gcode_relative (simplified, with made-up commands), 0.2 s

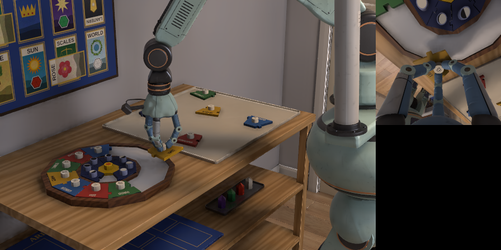R 402 296 77, 0 -1 -100, 45 -89 1, 16, tips 0 -15 146, 14 8 147, -15 9 146. Base. Camera -548 1357 707, 58 -72 -37, -78 -62 -1

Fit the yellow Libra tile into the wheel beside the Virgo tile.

G91 G1 X-11.1 Y49.3 Z-2.0 A0.2 B0.0 C-0.9 S1.4
M100 (index) 2.0 0.5 1.5
M100 (middle) -2.1 1.4 1.0
